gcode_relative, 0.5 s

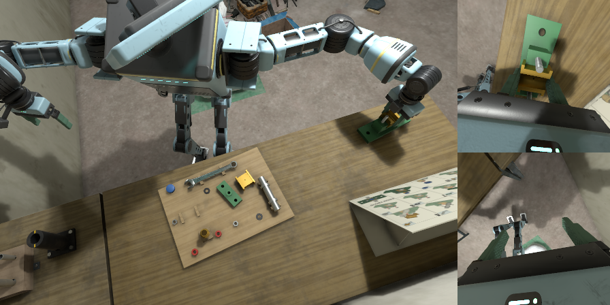R 353 -355 247, 0 0 -100, 0 -100 0, 110. L 89 804 69, 0 0 -100, 82 58 0, 51. Base. Camera 705 358 973, -40 -14 -91, -16 98 -8

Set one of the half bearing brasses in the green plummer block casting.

T2 G91 G1 X-0.2 Y0.1 Z-12.1 A0.0 B0.0 C0.0 S41.6
